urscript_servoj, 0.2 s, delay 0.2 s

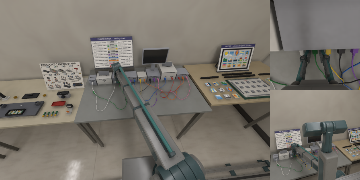R joints -18 87 176 181 -5 -74 19, 882 253 902, 25 0 -97, 0 -100 0, 26. Torso joints 669. Base. Camera 34 162 1659, 68 -7 -73, -10 -100 0
servoj([-0.3150, 1.5256, 0.176, 0.181, -0.0795, -1.2887, 0.3305])
rq_move(186)
set_torso([0.669])
set_base([0.000, 0.000, 0.0000])

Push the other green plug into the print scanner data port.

servoj([-0.3265, 1.5546, 0.170, 0.175, -0.0738, -1.3253, 0.3212])
rq_move(172)
set_base([0.000, 0.000, 0.0004])
